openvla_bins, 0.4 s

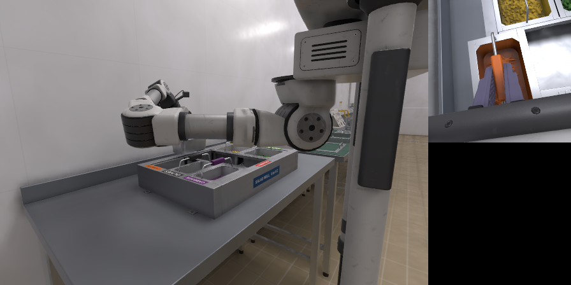R -110 -60 975, 46 63 63, 76 9 -64, 14. Base. Camera 312, -2 -98 -17

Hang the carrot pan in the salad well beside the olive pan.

108 140 64 128 129 129 0 128 128 128
